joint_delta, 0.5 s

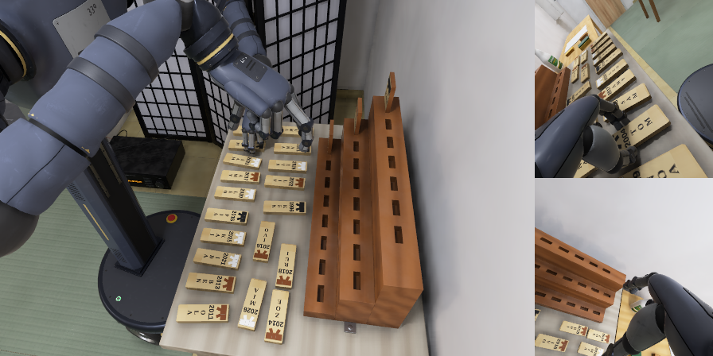R joints 90 37 -69 114 -118 98 -111, 540 -102 1205, 0 -1 -100, 100 0 0, 96, tips 15 -12 123, 24 105 124, 6 106 125, -10 40 67, -21 39 59. L joints 17 67 -59 112 82 -37 -52, 341 230 815, 0 -2 -100, -22 98 -2, 31, tips 15 -25 124, 23 -71 125, 6 -71 125, -10 -40 64, -21 -39 58. Torso joints 787. Base. Camera 708 -489 1585, -27 60 -76, 93 36 -5

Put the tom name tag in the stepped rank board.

R500501500501500500500500t500500500i500500500m499500500r500500499l500500500 L495524508551432521550484t503471490i499515496m499515494r500500494l501499496 B500500500
